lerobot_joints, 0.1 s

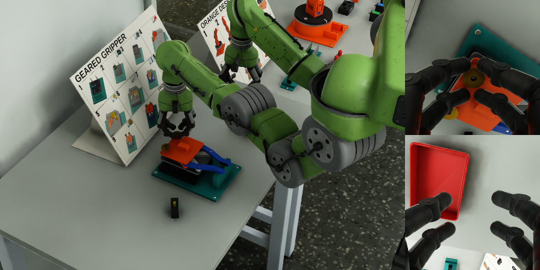R joints 10 -6 64 58 111 158 88, 510 -276 983, 0 0 -100, 97 23 0, 39, tips 18 -28 147, 18 27 147, -18 27 147, -18 -27 147. L joints -26 35 46 9 144 110 -159, 597 -58 945, 0 0 -100, -87 -50 0, 5, tips 18 11 145, 18 -10 144, -18 -10 144, -18 10 144. Torso joints 772. Base. Camera -109 1068 2130, 36 -65 -67, -88 -48 0
{"right_j1.pos": 10.4, "right_j2.pos": -5.7, "right_j3.pos": 63.8, "right_j4.pos": 58.3, "right_j5.pos": 111.4, "right_j6.pos": 158.1, "right_j7.pos": 87.5, "right_grip.pos": 31, "right_thumb_x.pos": 18.4, "right_thumb_y.pos": -27.7, "right_thumb_z.pos": 146.6, "right_index_x.pos": 18.4, "right_index_y.pos": 27.5, "right_index_z.pos": 146.9, "right_middle_x.pos": -18.4, "right_middle_y.pos": 27.5, "right_middle_z.pos": 146.9, "right_ring_x.pos": -18.4, "right_ring_y.pos": -27.4, "right_ring_z.pos": 146.9, "left_j1.pos": -26.4, "left_j2.pos": 35.2, "left_j3.pos": 46.2, "left_j4.pos": 9.1, "left_j5.pos": 144.1, "left_j6.pos": 110.2, "left_j7.pos": -159.4, "left_grip.pos": 4, "left_thumb_x.pos": 18.4, "left_thumb_y.pos": 11.4, "left_thumb_z.pos": 144.5, "left_index_x.pos": 18.4, "left_index_y.pos": -9.7, "left_index_z.pos": 143.7, "left_middle_x.pos": -18.4, "left_middle_y.pos": -9.7, "left_middle_z.pos": 143.7, "left_ring_x.pos": -18.4, "left_ring_y.pos": 9.7, "left_ring_z.pos": 143.7, "t1.pos": 772.1, "forward.pos": 0.0, "left.pos": 0.0, "turn_left.pos": 0.0}

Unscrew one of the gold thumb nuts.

{"right_j1.pos": 10.4, "right_j2.pos": -5.7, "right_j3.pos": 63.8, "right_j4.pos": 58.3, "right_j5.pos": 111.4, "right_j6.pos": 158.1, "right_j7.pos": 87.5, "right_grip.pos": 31, "right_thumb_x.pos": 18.4, "right_thumb_y.pos": -27.6, "right_thumb_z.pos": 146.8, "right_index_x.pos": 18.4, "right_index_y.pos": 27.8, "right_index_z.pos": 147.0, "right_middle_x.pos": -18.4, "right_middle_y.pos": 27.8, "right_middle_z.pos": 147.0, "right_ring_x.pos": -18.4, "right_ring_y.pos": -27.8, "right_ring_z.pos": 147.0, "left_j1.pos": -26.4, "left_j2.pos": 35.0, "left_j3.pos": 45.3, "left_j4.pos": 9.6, "left_j5.pos": 144.7, "left_j6.pos": 109.2, "left_j7.pos": -158.9, "left_grip.pos": 0, "left_thumb_x.pos": 18.4, "left_thumb_y.pos": -6.6, "left_thumb_z.pos": 135.6, "left_index_x.pos": 18.4, "left_index_y.pos": 15.3, "left_index_z.pos": 130.7, "left_middle_x.pos": -18.4, "left_middle_y.pos": 14.3, "left_middle_z.pos": 130.7, "left_ring_x.pos": -18.4, "left_ring_y.pos": -15.3, "left_ring_z.pos": 130.7, "t1.pos": 772.2, "forward.pos": 0.0, "left.pos": 0.0, "turn_left.pos": 0.0}
